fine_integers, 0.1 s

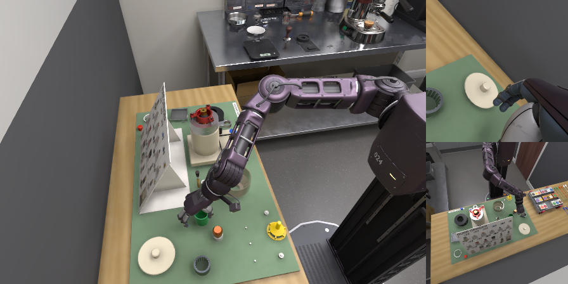R 633 -29 944, -1 -1 -100, 99 12 -1, 60, tips 12 3 104, 20 76 105, 5 76 105, -9 33 56, -18 33 50. Base. Camera 635 340 1665, -10 -68 -73, -99 17 -2
63276,-2856,94361,-20781,-23551,127,6034,1236,287,10443,1972,7581,10523,531,7581,10524,-862,3324,5555,-1809,3272,5046,0,0,0

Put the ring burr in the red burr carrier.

63795,2196,92266,-19814,-24426,21,6036,1248,256,10441,1938,7556,10572,535,7522,10526,-874,3404,5482,-1768,3310,5047,4,-1,0
